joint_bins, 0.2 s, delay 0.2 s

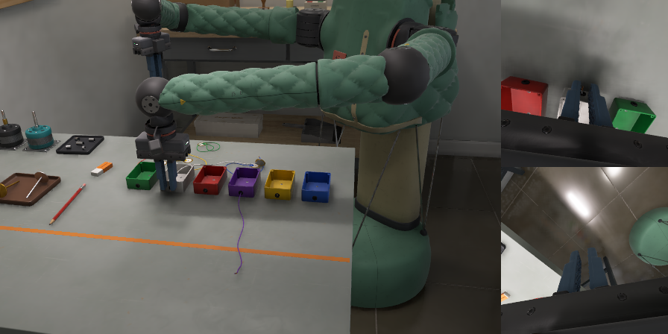R joints 95 59 -78 112 98 -103 134, 703 -315 144, 0 0 -100, -98 -18 0, 12. L joints 100 29 -102 77 100 -85 -94, 936 142 30, 0 0 -100, 64 -77 0, 13. Torso joints 454. Camera 1377 1035 569, -54 -71 -46, -78 62 -4

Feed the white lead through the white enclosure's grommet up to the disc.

128 128 128 128 128 128 128 28 128 128 128 128 128 128 128 30 128
